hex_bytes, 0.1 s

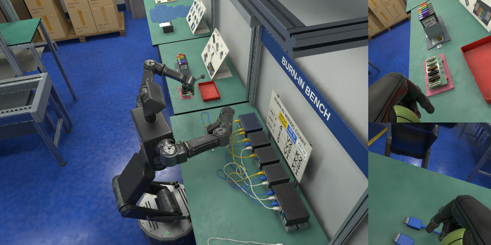R 78 1444 1273, -1 95 -30, -100 0 3, 18, tips 15 24 124, 15 70 126, 6 43 74, -10 40 66, -21 39 60. L -50 1327 1649, 15 99 7, 38 0 -92, 9, tips 15 -30 124, 15 -64 125, 6 -43 74, -10 -41 66, -21 -39 60. Base. Camera 1498, -6 70 71, 100 8 0

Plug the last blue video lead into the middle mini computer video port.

84580B8807ED7F5832D2F800800800800800800800800800800800800800800800800800800800800800E95800800800800800800800800800800800800800800800800800800
